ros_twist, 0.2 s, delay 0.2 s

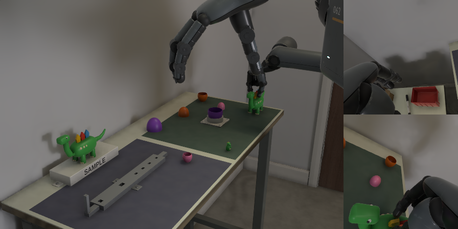R 134 -648 85, 1 0 -100, 50 -86 1, 5, tips 16 29 124, 25 59 125, 6 44 70, -13 41 62. L 468 276 456, 0 0 -100, -100 0 0, 96, tips 17 13 122, 29 -106 123, 6 -107 125, -18 -107 121. Base. Camera 585 879 631, -7 -92 -38, -100 8 0

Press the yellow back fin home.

right_twist: {linear: {x: 0.000, y: 0.000, z: 0.037}, angular: {x: 0.00, y: 0.00, z: 0.00}}
right_gripper: {position: 0.009}
right_thumb: {thumb_x: -0.001, thumb_y: 0.005, thumb_z: 0.000}
right_index: {index_x: 0.000, index_y: 0.000, index_z: 0.000}
right_middle: {middle_x: 0.000, middle_y: -0.001, middle_z: 0.005}
right_ring: {ring_x: 0.000, ring_y: 0.002, ring_z: 0.007}
left_twist: {linear: {x: 0.000, y: 0.000, z: 0.000}, angular: {x: 0.00, y: 0.00, z: 0.00}}
left_gripper: {position: 0.096}
left_thumb: {thumb_x: 0.000, thumb_y: 0.000, thumb_z: 0.000}
left_index: {index_x: 0.000, index_y: 0.000, index_z: 0.000}
left_middle: {middle_x: 0.000, middle_y: 0.000, middle_z: 0.000}
left_ring: {ring_x: 0.000, ring_y: 0.000, ring_z: 0.000}
cmd_vel: {linear: {x: 0.000, y: 0.000}, angular: {z: 0.00}}
